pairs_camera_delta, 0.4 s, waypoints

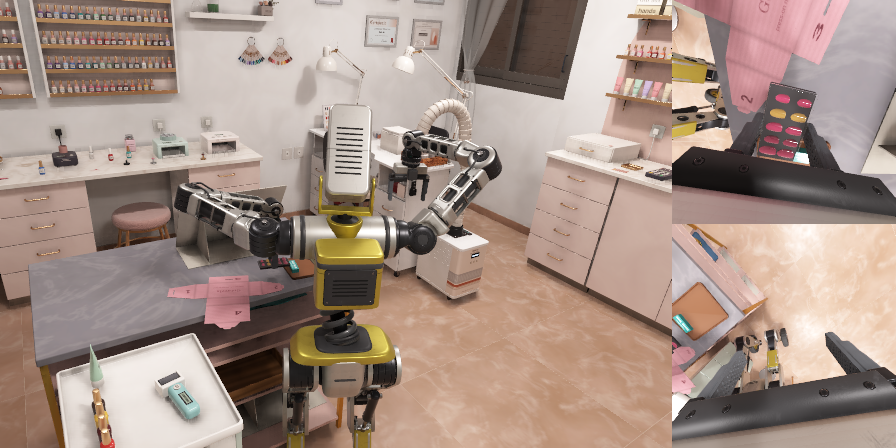R 252 -97 1686, -6 91 40, 99 1 13, 110. L -229 134 1707, -5 91 41, -32 -40 86, 55. Base. Camera 898, 6 -91 -41

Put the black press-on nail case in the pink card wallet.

R: position x=+0 y=+0 z=+0 rotation rx=+0.0 ry=+0.0 rz=-0.1 | L: position x=-128 y=+38 z=-89 rotation rx=-0.6 ry=+6.5 rz=+3.4 grip=-6 | base forward=+0 left=+0 turn_left=+0.0
